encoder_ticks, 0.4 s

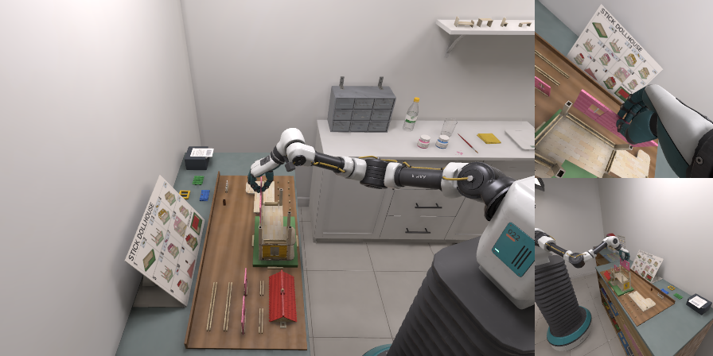R joints 30 56 82 46 -78 7, 498 -604 304, 0 -3 -100, 96 -27 1, 0, tips 17 42 121, 22 58 122, 4 57 122, -12 67 122, -28 69 110. Torso joints 457. Base. Camera 790 281 1119, -26 -73 -63, -94 33 0
2385,2690,2977,2576,1163,2126,0,17,42,121,22,58,122,4,57,122,-12,67,122,-28,69,110,457,0,0,2048

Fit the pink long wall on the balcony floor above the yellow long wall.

2370,2688,2979,2573,1174,2129,0,17,47,120,21,54,121,4,54,120,-12,67,122,-28,70,109,457,0,0,2048
